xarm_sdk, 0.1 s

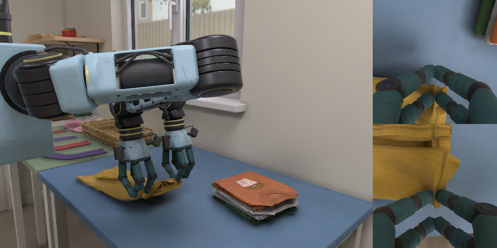R 292 -170 69, 1 -17 -98, 3 -98 17, 1, tips 18 -9 130, 19 8 130, -19 5 129, -19 -5 128. L 442 -166 68, 0 -18 -98, 3 -98 18, 0, tips 18 4 131, 19 -6 132, -19 -8 130, -19 8 131. Base. Camera -124 -758 392, 69 69 -21, 71 -70 1
right.set_servo_cartesian([292.2, -170.5, 68.7, 169.9, -0.1, 1.8])
right.set_gripper_position(5)
right.move_thumb(18.4, -8.7, 129.6)
right.move_index(18.6, 8.1, 129.6)
right.move_middle(-18.6, 4.8, 128.6)
right.move_ring(-18.6, -5.2, 128.4)
left.set_servo_cartesian([442.5, -165.8, 68.2, 169.7, 0.2, 1.7])
left.set_gripper_position(0)
left.move_thumb(18.1, 3.8, 130.9)
left.move_index(18.6, -5.6, 131.7)
left.move_middle(-18.6, -7.8, 130.3)
left.move_ring(-18.6, 8.0, 131.0)
base.move(0.0, 0.0, 0.0)

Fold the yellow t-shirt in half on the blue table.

right.set_servo_cartesian([292.2, -162.3, 87.2, 171.1, 0.0, 1.8])
right.set_gripper_position(0)
right.move_thumb(18.4, 9.9, 119.0)
right.move_index(18.6, -19.7, 111.6)
right.move_middle(-18.6, -19.4, 112.6)
right.move_ring(-18.6, 18.8, 112.4)
left.set_servo_cartesian([443.0, -156.7, 86.4, 171.4, 0.1, 1.7])
left.set_gripper_position(2)
left.move_thumb(18.2, -17.5, 117.5)
left.move_index(18.6, 26.9, 108.0)
left.move_middle(-18.6, 23.2, 110.2)
left.move_ring(-18.6, -24.3, 109.8)
base.move(-0.1, 0.0, 0.0)
